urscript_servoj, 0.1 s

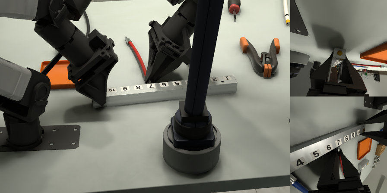R joints 51 16 121 15 64 50, 215 60 21, -7 60 -79, -11 79 61, 10. L joints 33 -45 160 38 62 -42, 165 166 17, 8 -62 -78, 99 13 0, 30. Camera -638 103 578, 82 -3 -58, -4 -100 -1
servoj([0.8937, 0.2713, 2.1146, 0.2646, 1.1201, 0.8710]) # right
rq_move(221) # right
servoj([0.5821, -0.7907, 2.7896, 0.6616, 1.0810, -0.7359]) # left
rq_move(153) # left

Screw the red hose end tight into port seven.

servoj([1.0043, 0.4133, 1.7561, 0.7423, 1.3922, 0.8884]) # right
rq_move(239) # right
rq_move(187) # left
